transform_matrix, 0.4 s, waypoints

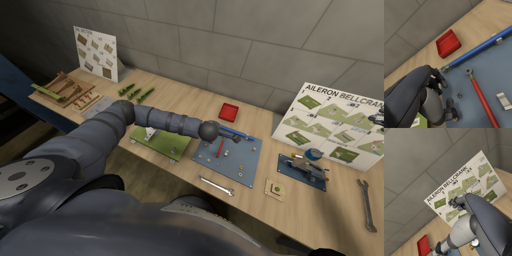R 462 -385 358, 58 69 -43, 63 -72 -29, 96, tips 15 -12 123, 21 106 124, 4 106 125, -13 107 122, -28 104 102. L 470 16 42, 0 0 -100, -100 3 0, 13, tips 17 -27 106, 17 -67 108, 6 -43 74, -10 -40 66, -21 -39 59. Base. Head 17 56. Camera 119 20 613, 54 16 -83, 29 -96 0
right matrix: 0.512 0.632 0.582 0.462 0.102 -0.717 0.689 -0.385 0.853 -0.293 -0.432 0.358; gripper: 0.096; thumb: 0.015 -0.012 0.123; index: 0.021 0.106 0.124; middle: 0.004 0.106 0.125; ring: -0.013 0.107 0.122; little: -0.028 0.104 0.102
left matrix: -0.034 -0.999 -0.003 0.470 -0.999 0.034 0.001 0.016 -0.001 0.003 -1.000 0.042; gripper: 0.013; thumb: 0.017 -0.027 0.106; index: 0.017 -0.067 0.108; middle: 0.006 -0.043 0.074; ring: -0.010 -0.040 0.066; little: -0.021 -0.039 0.059
base: 0.000 0.000 0.000
head: 0.293 0.972

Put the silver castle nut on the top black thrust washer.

right matrix: 0.511 0.633 0.582 0.462 0.103 -0.717 0.690 -0.384 0.853 -0.293 -0.431 0.359
left matrix: -0.043 -0.999 0.002 0.471 -0.999 0.043 -0.006 0.009 0.006 -0.002 -1.000 0.039; gripper: 0.014; thumb: 0.017 -0.027 0.107; middle: 0.006 -0.043 0.073
